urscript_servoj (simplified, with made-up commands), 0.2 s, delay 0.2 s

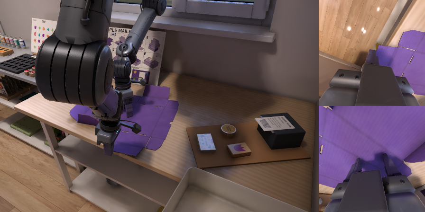R joints -7 27 -61 88 -13 -60 46, 151 -109 15, 0 0 -100, 49 -87 0, 64. L joints 11 43 -92 96 2 -49 78, 172 171 31, 20 -6 -98, -20 -98 2, 0. Torso joints 756. Base. Camera -44 768 619, 4 -83 -55, -100 -3 -3
right: servoj([-0.1212, 0.4742, -1.0681, 1.5410, -0.2287, -1.0534, 0.8070])
right: rq_move(81)
left: servoj([0.1953, 0.7467, -1.5994, 1.6711, 0.0352, -0.8637, 1.3693])
left: rq_move(255)
set_torso([0.756])
set_base([0.000, 0.000, 0.0000])

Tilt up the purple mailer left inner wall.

right: servoj([-0.1143, 0.4657, -1.0800, 1.5099, -0.2160, -1.0328, 0.8016])
right: rq_move(80)
left: servoj([0.1878, 0.7018, -1.3536, 1.7053, -0.5818, -0.9134, 1.6284])
set_torso([0.755])
set_base([0.000, 0.000, -0.0003])
